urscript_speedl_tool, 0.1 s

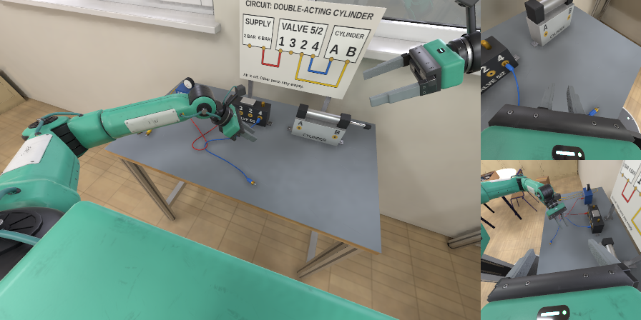R 294 227 389, -80 56 22, 29 4 96, 110. L 39 458 472, 69 71 12, 17 1 -99, 26. Base. Camera 570, 0 79 62, 100 0 0

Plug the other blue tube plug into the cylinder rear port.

speedl(in_tool([0.000, 0.000, 0.000, 0.00, 0.00, 0.00]), a=5) # right
rq_move(0) # right
speedl(in_tool([-0.040, 0.157, -0.001, -0.82, 0.00, 0.78]), a=5) # left
rq_move(196) # left
set_base([0.000, 0.000, 0.00])
